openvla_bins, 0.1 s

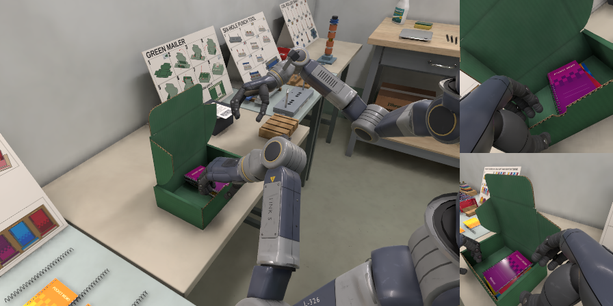R 54 -110 890, -20 97 -14, -98 -20 -1, 46, tips 15 16 124, 21 77 125, 4 77 126, -12 78 122, -27 80 109. L -26 94 770, -21 72 67, 84 48 -25, 30, tips 15 -25 125, 21 -69 125, 4 -69 125, -12 -70 121, -27 -72 110. Base. Camera 1402, 0 -81 -59

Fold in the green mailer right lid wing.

125 124 135 117 138 134 123 128 128 128 128 128 128 128 128 128 128 128 128 128 128 128 128 130 129 128 128 128 78 128 128 128 128 128 128 128 128 128 128 128 128 128 128 128 128 128 128
